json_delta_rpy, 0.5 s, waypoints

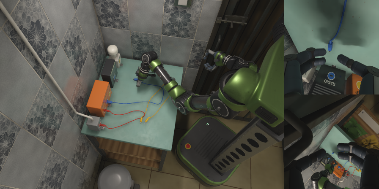R 376 -140 955, 67 18 -72, -73 32 -60, 24, tips 0 -21 130, 12 20 130, -12 20 130. L 647 189 837, 40 -1 -92, -54 81 -24, 24, tips 0 21 130, 12 -20 131, -12 -20 131. Base. Camera 36 731 2156, 34 -32 -89, -71 -70 -2

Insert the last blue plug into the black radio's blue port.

{"right": {"position": {"x": -0.1, "y": -0.3, "z": 0.1}, "thumb": {"thumb_x": 0.0, "thumb_y": 0.1, "thumb_z": 0.0}, "index": {"index_x": 0.0, "index_y": 0.1, "index_z": -0.1}, "middle": {"middle_x": 0.0, "middle_y": 0.9, "middle_z": 0.6}}, "left": {"position": {"x": 17.4, "y": -8.0, "z": -60.1}, "rotation": {"roll": 4.4, "pitch": 17.4, "yaw": 1.8}, "thumb": {"thumb_x": 0.0, "thumb_y": -0.1, "thumb_z": 0.4}, "index": {"index_x": 0.0, "index_y": -0.3, "index_z": 0.1}, "middle": {"middle_x": 0.0, "middle_y": -0.3, "middle_z": 0.1}}, "base": {"forward": 0.0, "left": -0.1, "turn_left": 0.0}}
